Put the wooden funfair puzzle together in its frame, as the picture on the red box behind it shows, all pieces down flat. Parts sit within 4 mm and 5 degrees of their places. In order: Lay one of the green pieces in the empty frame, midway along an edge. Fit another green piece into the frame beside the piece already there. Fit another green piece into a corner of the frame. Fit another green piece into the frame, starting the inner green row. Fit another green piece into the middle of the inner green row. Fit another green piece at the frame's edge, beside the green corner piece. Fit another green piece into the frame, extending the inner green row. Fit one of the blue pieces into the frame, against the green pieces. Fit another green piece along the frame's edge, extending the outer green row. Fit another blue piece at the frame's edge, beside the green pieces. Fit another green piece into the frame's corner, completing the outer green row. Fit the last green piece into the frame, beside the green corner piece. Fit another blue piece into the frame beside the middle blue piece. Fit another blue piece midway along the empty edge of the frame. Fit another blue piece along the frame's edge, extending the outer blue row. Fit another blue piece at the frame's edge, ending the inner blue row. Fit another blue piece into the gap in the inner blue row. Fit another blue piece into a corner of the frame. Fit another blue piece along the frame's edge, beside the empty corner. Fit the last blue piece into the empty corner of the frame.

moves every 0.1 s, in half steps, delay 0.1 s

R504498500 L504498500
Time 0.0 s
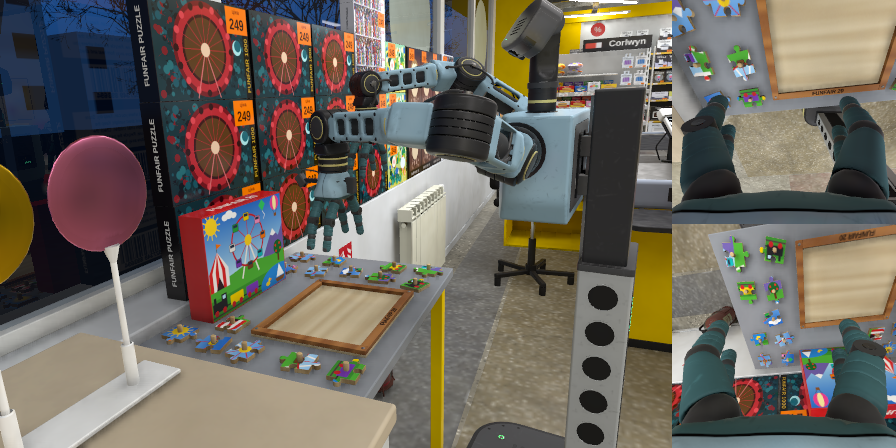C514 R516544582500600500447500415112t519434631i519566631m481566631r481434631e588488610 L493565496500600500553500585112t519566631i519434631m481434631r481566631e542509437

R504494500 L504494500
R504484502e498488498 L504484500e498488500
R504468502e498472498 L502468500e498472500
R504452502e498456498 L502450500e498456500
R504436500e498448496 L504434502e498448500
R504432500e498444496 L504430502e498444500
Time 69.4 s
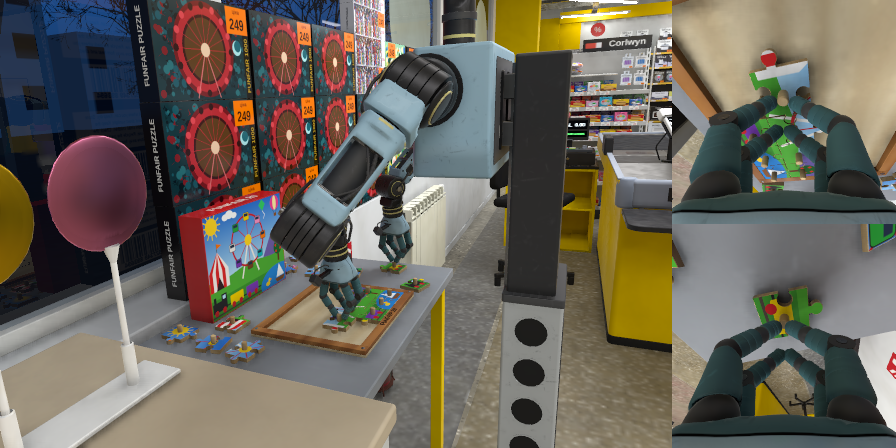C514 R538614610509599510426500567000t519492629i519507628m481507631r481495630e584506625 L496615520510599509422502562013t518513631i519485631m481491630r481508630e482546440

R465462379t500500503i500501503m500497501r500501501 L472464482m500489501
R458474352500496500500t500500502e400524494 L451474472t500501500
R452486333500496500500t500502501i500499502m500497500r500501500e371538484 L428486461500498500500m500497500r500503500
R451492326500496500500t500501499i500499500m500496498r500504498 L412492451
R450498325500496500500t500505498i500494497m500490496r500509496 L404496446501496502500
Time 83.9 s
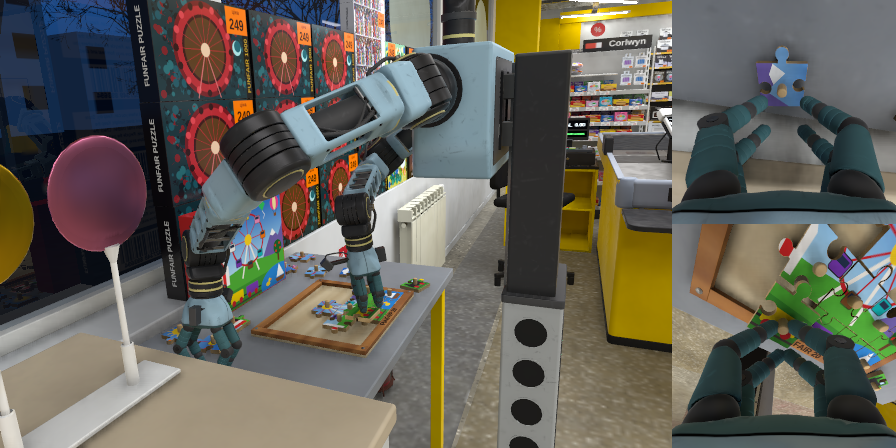C514 R510608509513599502482500598007t519488630i519511631m481506630r481494630e526536579 L433612455497599487597500474032t518524631i519476631m481476631r481524631e473513413

hold
hold
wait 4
R503512505500496500500 L499510498t500495500i500505500m500504500r500495500
R502526508500494500500 L496522497
R502532508500494500500 L496532497i500505500m500504500r500495500
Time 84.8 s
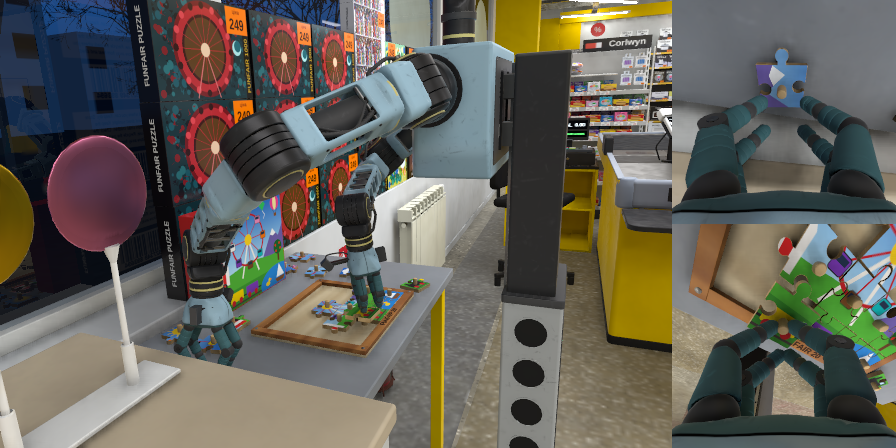C514 R510609509513599502482500598007t519488630i519511631m481506630r481494630e526536579 L433612455497599487597500474031t518523631i519476631m481477631r481523631e473513413

R501530506 L497532499t500495500i500505500m500504500r500495500
R502524504 L500524500t500495500i500505500m500504500r500495500
R503520501 L503516501i500505500m500504500r500495500
R503518501 Lt500495500i500505500m500504500r500495500
R503516501 Lt500495500i500505500m500504500r500495500
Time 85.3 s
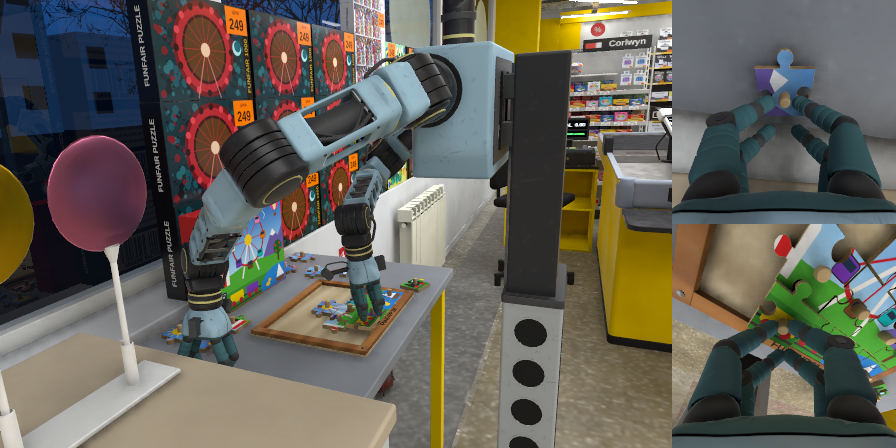C514 R510614511514599503479500598007t519488630i519511631m481506630r481494630e527537578 L432618455497599487596500474015t518515631i519484631m481483631r481516631e472516415

R503512501 Li500505500m500504500r500495500
Lt500499500i500503500m500504500r500495500
Lt500501500i500500499m500504500r500495500
Li500500499m500504500r500495500
Lm500504500r500495500
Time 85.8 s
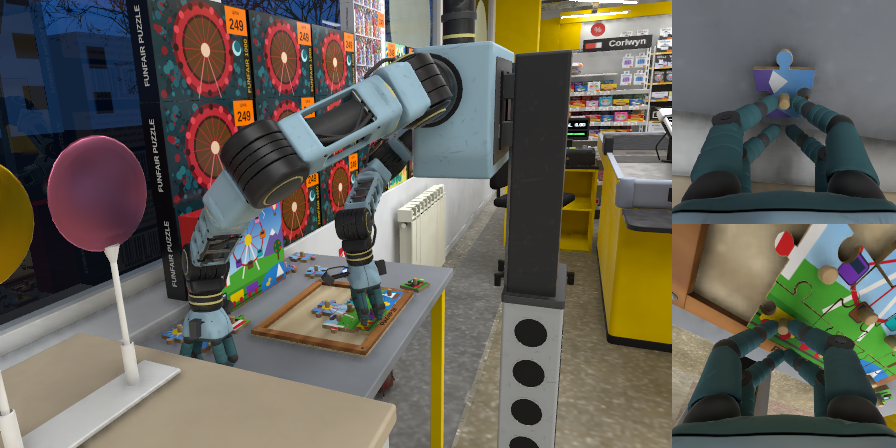C514 R510617510513599503480500598007t519488630i519511631m481506630r481494630e528538577 L432618455497599487597500474009t518513631i519487632m481488631r481509631e472516415

Lt500496499i500506498m500503499r500497498
Lt500494498i500510497m500505498r500495497
Li500508498m500503498r500497498
Rt500506497i500490496m500492496r500508496 Li500508498m500503498r500496498
Rt500502499i500496499m500497499r500503499 L502492499t500495498
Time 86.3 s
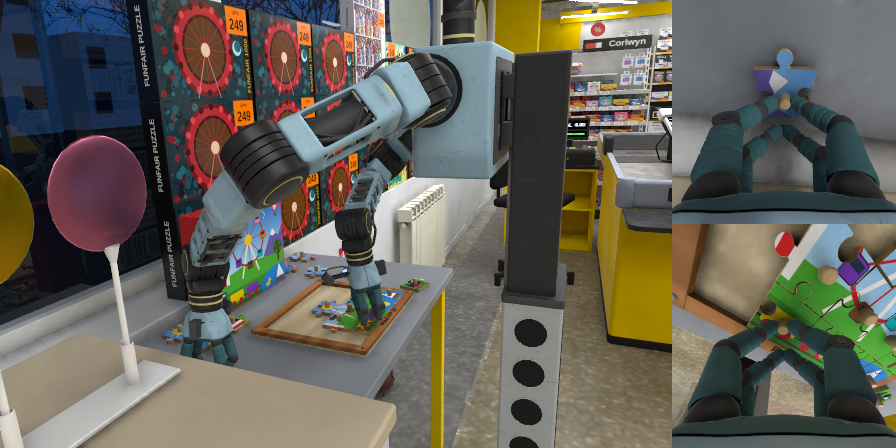C514 R510617510513599503480500598007t519488630i519511631m481506630r481494630e528538577 L432618455497599487597500474007t518512631i519488631m481492630r481505630e472516415

R503496501t500499500i500501500m500501500r500499500 L503482501i500508497m500504498
R503488501t500497500i500503500m500503500r500497500 L505468506500494500500
R503476501t500495500i500505500m500505500r500495500 L514456515500486500500r500496498
R504464505t500487500i500514499m500515500r500485500 L533448542500466500500t500494498i500509497
R510458511t500490501i500512500m500515501r500485501 L555448574500442500500r500495498
